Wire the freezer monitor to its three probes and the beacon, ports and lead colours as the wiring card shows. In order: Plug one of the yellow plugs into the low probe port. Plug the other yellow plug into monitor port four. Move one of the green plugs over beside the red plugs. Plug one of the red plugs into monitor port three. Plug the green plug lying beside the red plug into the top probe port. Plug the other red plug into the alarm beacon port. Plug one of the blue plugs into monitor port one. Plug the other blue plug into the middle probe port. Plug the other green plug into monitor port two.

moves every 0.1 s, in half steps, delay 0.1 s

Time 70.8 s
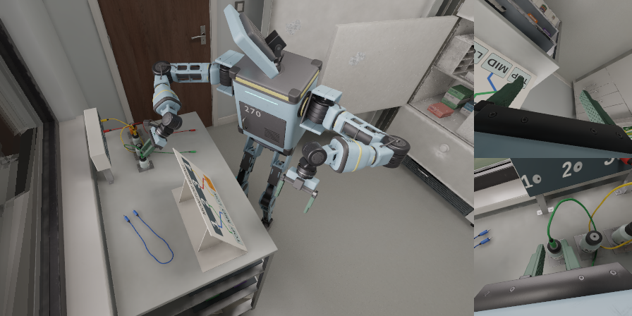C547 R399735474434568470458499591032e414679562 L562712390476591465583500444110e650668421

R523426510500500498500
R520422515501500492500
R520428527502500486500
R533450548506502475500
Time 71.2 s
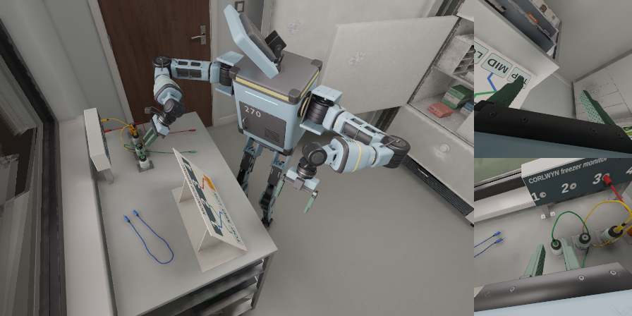C547 R404719477436571470457500591032e414673566 L562712389476591465583500444110e650669421

R546478568508504461500
R556506583511504451500e514492571
R565528595513506443500
R570542600515506440500
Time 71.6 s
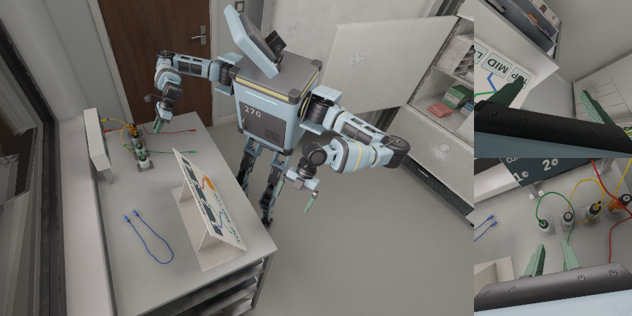C547 R415715493460589477461506592032e416670578 L562712390476591465583500444110e650669421

R570550602517506440500
R568552599519508440500
R568550599521508440500
R570546602521508442500
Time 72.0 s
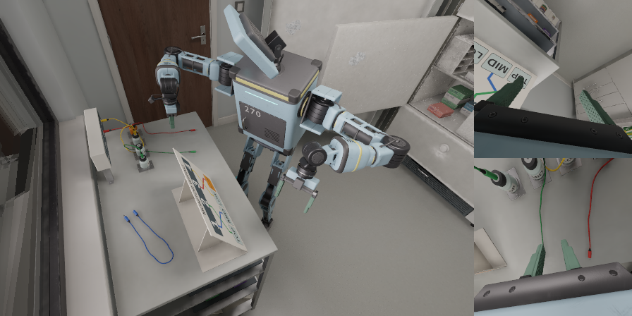C547 R430725515502600490470510595032e422674595 L562712390476591465583500444110e651669421

R570544602523508443500
R566542597525508445500
R558542586522506451500
R544542567518504462500e518508529
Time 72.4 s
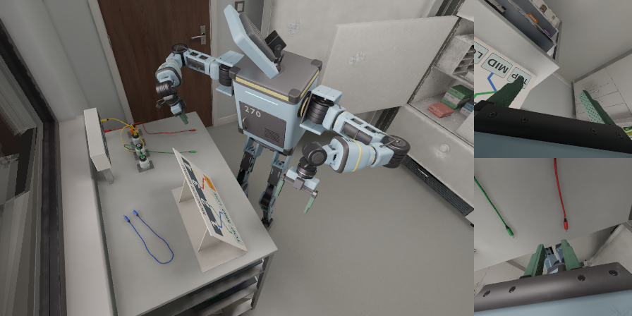C547 R444735536542591505478504598032e430676609 L562712390476591465583500444110e651669421

R529542547512502475500
R515536524506502489500
R507528509503500496500
R500514502
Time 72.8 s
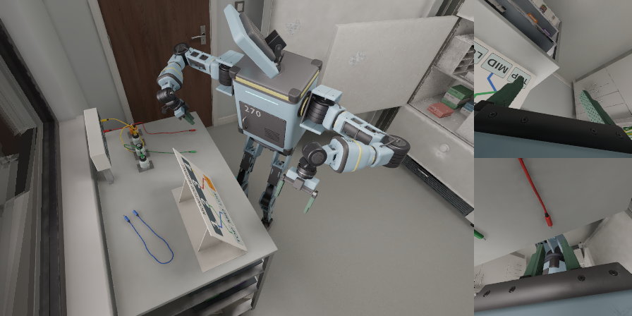C547 R450743545556582511481500598032e433677613 L562712390476591465583500444110e650668421

R498504500502500500500
hold
R500500500500500500500
R500504500
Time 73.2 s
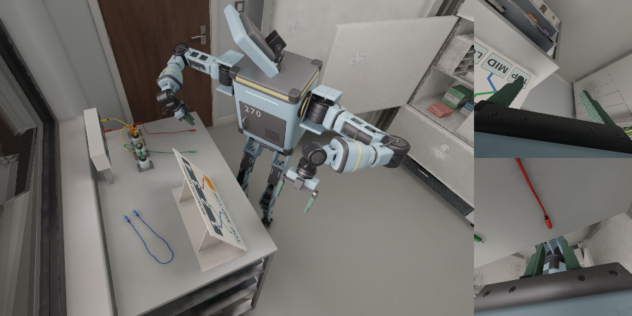C547 R450744545556582512480500598032e432677612 L562712390476591465583500444110e650668421

R498522498500498500500
R496542497500496500500
R494554497500496500500
R494554497
